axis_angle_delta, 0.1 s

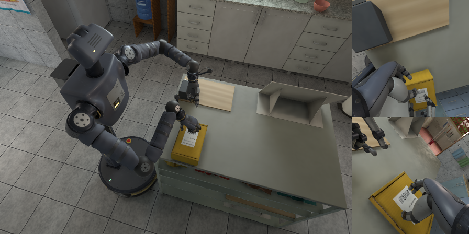R 496 44 986, -5 -8 -100, 97 24 -7, 62, tips 15 10 124, 24 89 125, 7 84 125, -10 40 67, -22 39 60. L 505 209 1020, 36 -86 -37, 13 -35 93, 17, tips 15 -25 124, 15 -69 125, 7 -44 74, -10 -40 66, -22 -39 59. Base. Camera 586 -565 2002, -15 54 -83, 96 28 1

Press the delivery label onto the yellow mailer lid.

right position: 0.4 -2.8 1.4; gripper: 6.1; thumb: 0.0 -0.1 0.0; index: 0.0 -0.5 0.0; middle: 0.0 0.0 0.0; ring: 0.0 0.0 0.0; little: 0.0 -0.1 -0.1
left position: 0.0 0.0 0.0; gripper: 1.7; thumb: 0.0 0.0 0.0; index: 0.0 0.0 0.0; middle: 0.0 0.0 0.0; ring: 0.0 0.0 0.0; little: 0.0 0.0 0.0
base: 0.0 0.0 0.0
